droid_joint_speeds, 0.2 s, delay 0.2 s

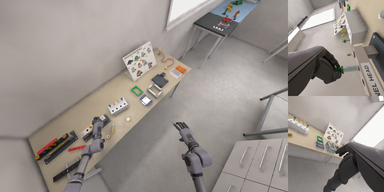R joints -38 9 127 22 -33 -18, 325 -255 208, 33 9 -94, 91 25 34, 96, tips 15 -12 123, 26 105 124, 5 106 125, -16 106 122, -40 102 103. L joints -15 21 67 -144 -35 107, 429 420 143, 61 74 -29, -79 52 -32, 9, tips 15 -34 124, 21 -59 126, 5 -57 125, -12 -43 55, -28 -40 51. Torso joints 723. Base. Head 0 62. Camera 224 0 968, 47 0 -88, 0 -100 0

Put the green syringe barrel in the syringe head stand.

[0.00, 0.00, 0.00, 0.00, 0.00, 0.00, 0.00, 0.000, 0.000, 0.000, 0.000, 0.000, 0.000, 0.000, 0.000, 0.000, 0.000, 0.000, 0.000, 0.000, 0.000, 0.000, 0.20, -0.08, -0.48, -0.30, -0.24, 0.25, 1.00, 0.000, 0.000, 0.000, 0.000, 0.000, 0.000, 0.000, 0.000, 0.000, 0.000, 0.000, 0.000, 0.000, 0.000, 0.000, 0.000, 0.000, 0.000, 0.00, 0.00, 0.00]
